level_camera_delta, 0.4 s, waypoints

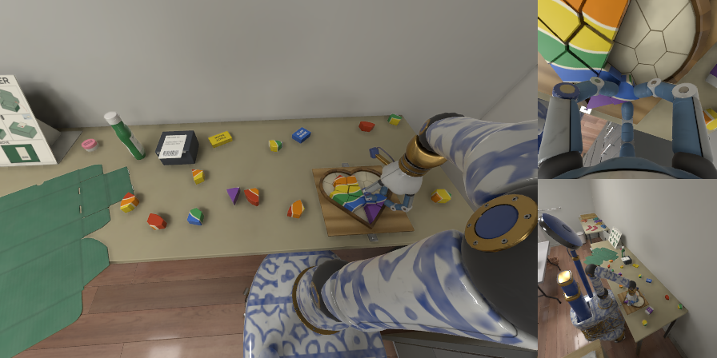R 324 498 291, -1 100 3, 100 0 4, 24, tips 0 -22 134, 16 9 133, -17 10 133. Base. Camera 535, 0 81 59, 100 0 0

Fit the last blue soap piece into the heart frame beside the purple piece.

R500502499500500500503t500498500i501501500m498501500 B500500500
